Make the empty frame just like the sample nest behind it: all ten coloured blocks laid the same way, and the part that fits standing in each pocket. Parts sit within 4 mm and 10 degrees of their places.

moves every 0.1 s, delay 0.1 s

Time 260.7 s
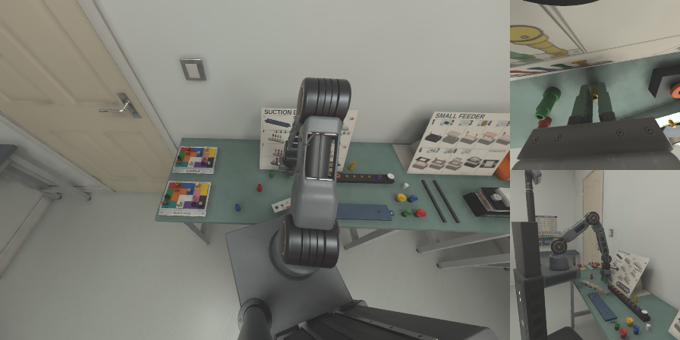C557 R539691368500600499600500496013e536563337

R487471496
R477470493
R463475489
R451483486
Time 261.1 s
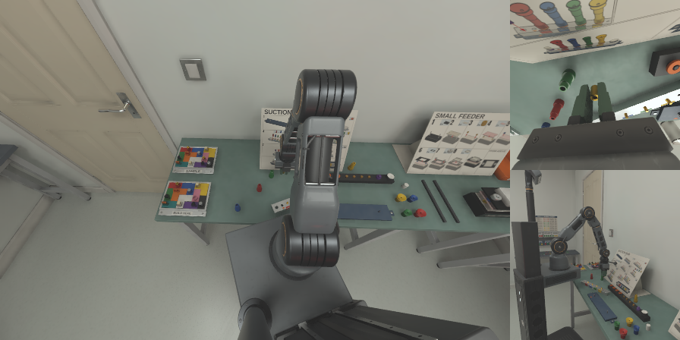C557 R532679366500600500600500496013e532554329

R441492483
R435498481
R433501479
R432502479
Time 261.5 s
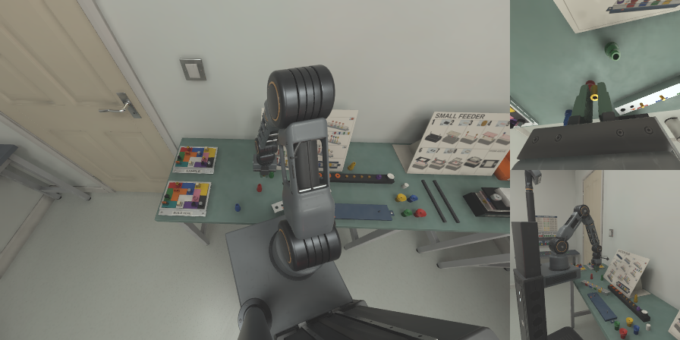C557 R507676358501600499600499496013e519550323

R430504479
R430506480500499501500
R431508480
R431510479
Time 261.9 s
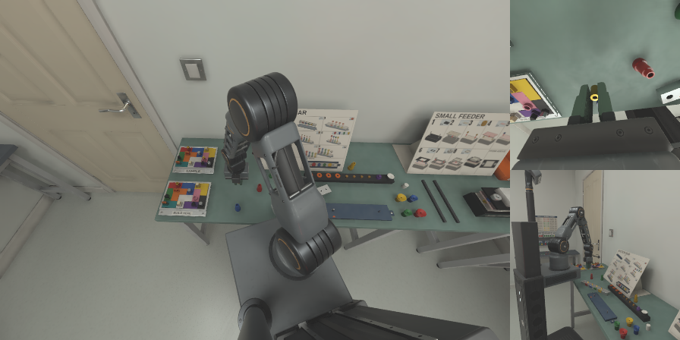C557 R478678350501600500600499497013e503552318

R431511479
R432511480
R436510482
R444509483
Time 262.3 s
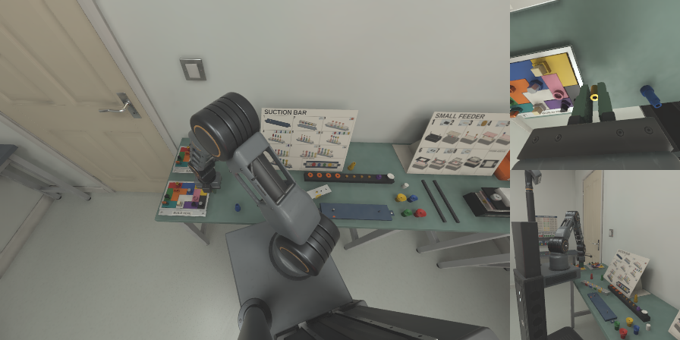C557 R450682341501600500600499497013e487559314

R456508487
R469506491
R481504495
R491502498
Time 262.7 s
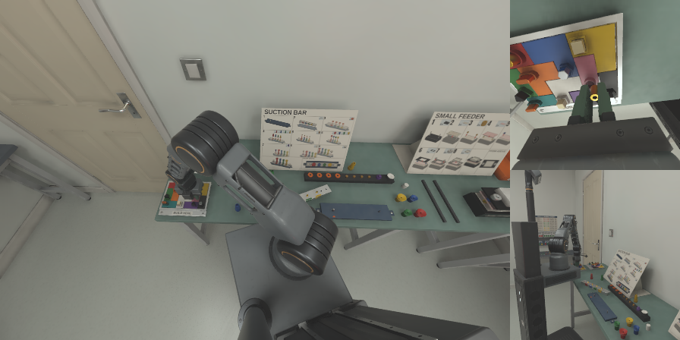C557 R434685336500600500600500497013e477566310

hold
R499500500
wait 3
R500502501
R500504501
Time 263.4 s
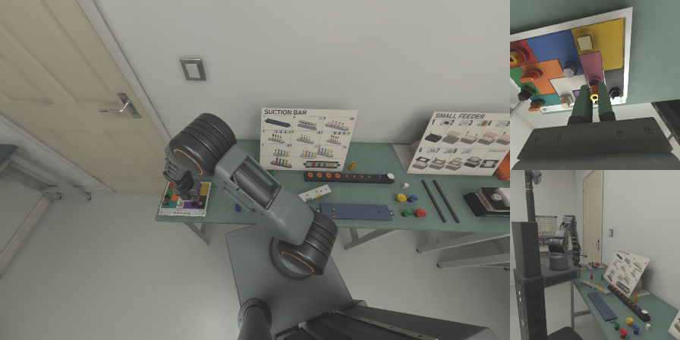C557 R432685336500600500600500497013e476567309

R501504502
R501504502
R501504502
R501504502
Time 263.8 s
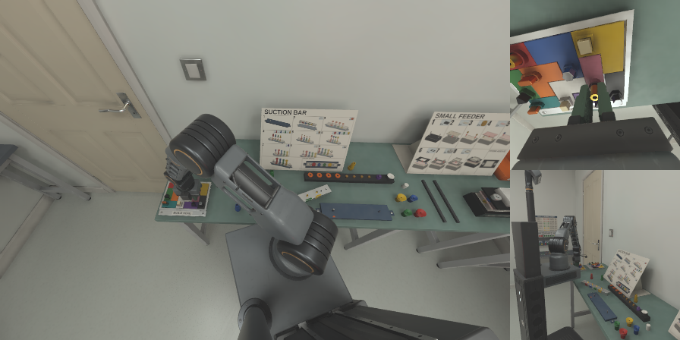C557 R432687337500600500600500497013e475569310

R500503502
R500504500
R500504500
R500503500
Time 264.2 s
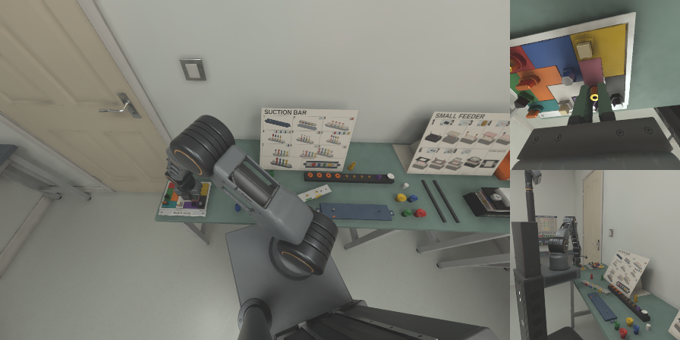C557 R432689337500600500600500497013e475570311

R500501500
hold
hold
R500500500500500500510
R500499500500500500509
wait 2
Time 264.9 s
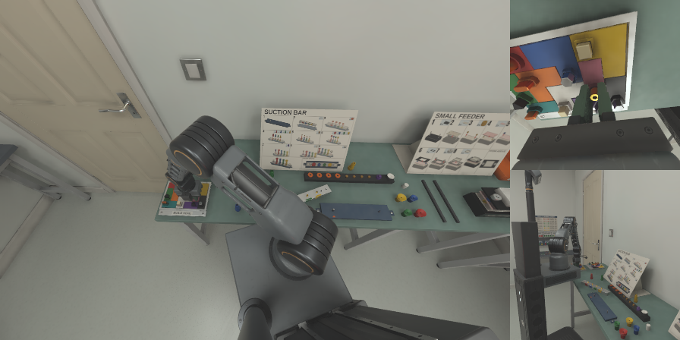C557 R432689337500600500600500497013e474570311

hold
hold
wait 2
R501498500
R500494499
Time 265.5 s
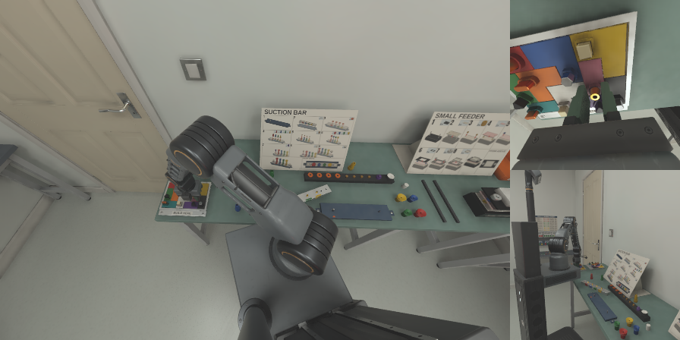C557 R432689337500600500600500497022e474570311

R499485498
R497475496
R494465492
R489460486500500500540
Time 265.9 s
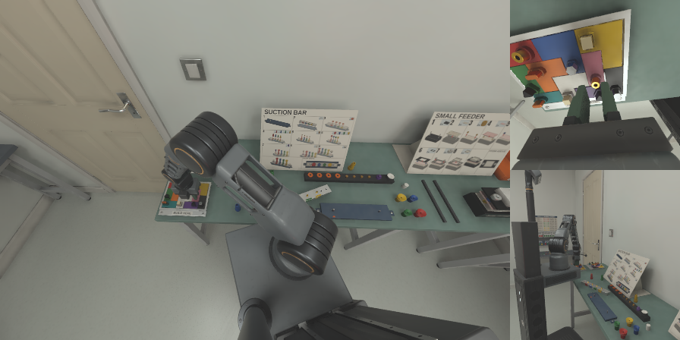C557 R432681336500600500600500497022e476566309

R485459481500500500540
R483460478500500500540
R484468479500500500540
R487478483500500500540
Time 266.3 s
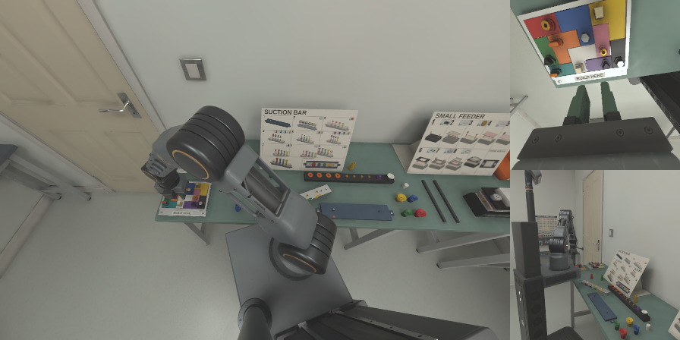C557 R425664328500600500600500497023e481557301

R491488490500500500540
R495495495500500500540
R499499498499500500540
R500500500499500500539
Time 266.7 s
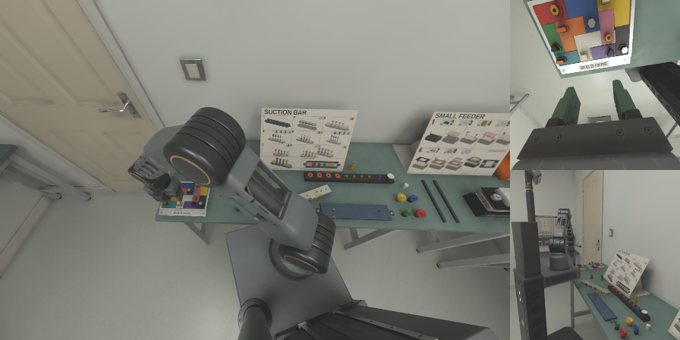C557 R422660324500600500600500497059e481555298

R500500501500500500500
R500500500
hold
hold
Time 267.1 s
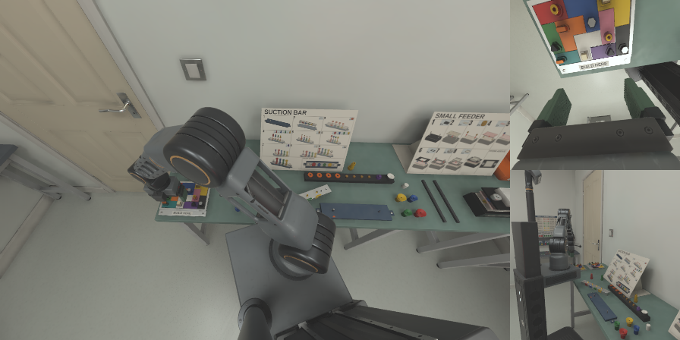C557 R422660324500600500600500497091e481555298

hold
hold
hold
hold
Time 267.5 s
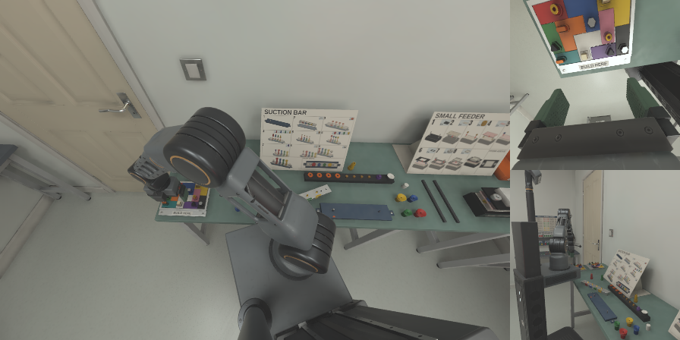C557 R422660324500600500600500497094e481555298

hold
hold
hold
hold
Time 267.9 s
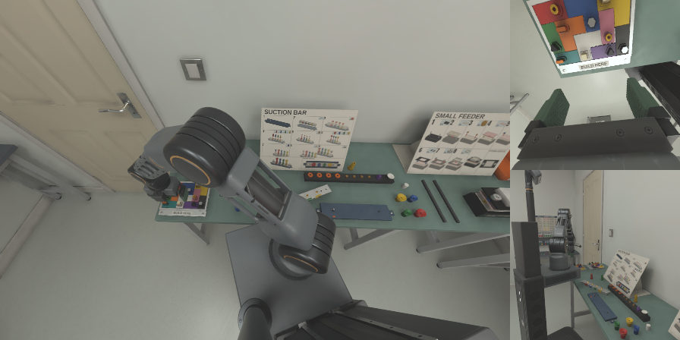C557 R422660324500600500600500497094e481555298

done
